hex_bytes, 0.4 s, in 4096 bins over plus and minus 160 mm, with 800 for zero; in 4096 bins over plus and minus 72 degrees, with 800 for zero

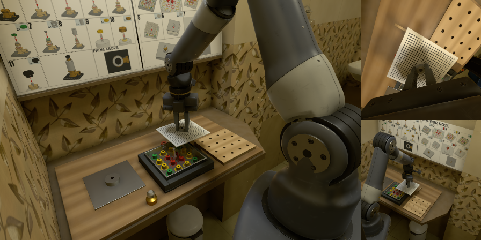R -11 381 665, 0 100 0, 98 0 -18, 21. Base. Camera 492, -2 47 88, 100 5 0

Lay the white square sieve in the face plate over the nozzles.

4557738017FD8097F1E0E800800800
